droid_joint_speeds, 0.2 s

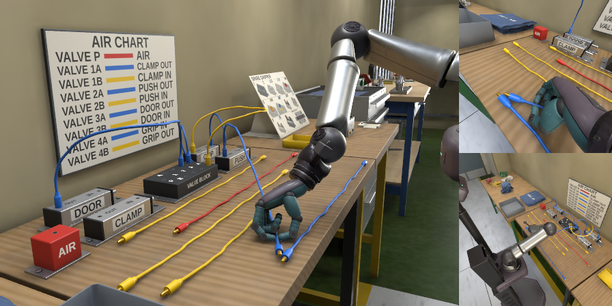R joints 5 72 55 108 34 -29 -47, 432 396 -3, -20 44 -88, 91 40 0, 0, tips 18 35 106, 19 55 108, 6 43 74, -10 40 66, -22 39 60. Torso joints 718. Base. Camera 167 1091 366, 45 -86 -24, -89 -46 -2

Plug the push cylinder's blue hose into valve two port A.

[0.00, -0.05, 0.01, 0.03, 0.04, 0.00, 0.00, 1.00, 0.000, 0.005, 0.000, 0.002, -0.015, -0.002, 0.000, 0.000, 0.000, 0.000, 0.000, 0.000, 0.000, 0.000, 0.000, 0.000, 0.000, 0.000, 0.00]
